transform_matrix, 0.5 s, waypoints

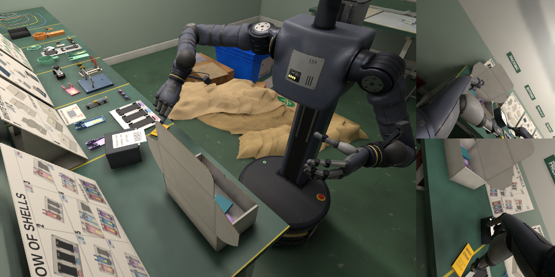R 541 -302 102, 28 -28 -92, 83 56 8, 64, tips 15 -7 124, 15 101 125, 6 43 74, -10 40 66, -22 39 60. L 428 220 204, 34 -94 9, -94 -34 4, 96, tips 15 12 123, 21 -106 124, 4 -106 125, -13 -107 122, -28 -104 102. Base. Camera 962 373 670, -52 -54 -66, -71 70 -2
right matrix: -0.491 0.825 0.279 0.541 0.779 0.559 -0.282 -0.302 -0.389 0.079 -0.918 0.102; gripper: 0.064; thumb: 0.015 -0.007 0.124; index: 0.015 0.101 0.125; middle: 0.006 0.043 0.074; ring: -0.010 0.040 0.066; little: -0.022 0.039 0.060
left matrix: 0.006 -0.941 0.338 0.428 0.095 -0.336 -0.937 0.220 0.995 0.037 0.088 0.204; gripper: 0.096; thumb: 0.015 0.012 0.123; index: 0.021 -0.106 0.124; middle: 0.004 -0.106 0.125; ring: -0.013 -0.107 0.122; little: -0.028 -0.104 0.102
base: 0.000 0.000 0.000

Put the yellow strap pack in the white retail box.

right matrix: -0.353 0.924 0.147 0.527 0.858 0.382 -0.344 -0.343 -0.374 0.005 -0.927 0.088; index: 0.015 0.101 0.126; little: -0.021 0.039 0.060
left matrix: 0.006 -0.941 0.338 0.428 0.095 -0.336 -0.937 0.220 0.995 0.037 0.087 0.204
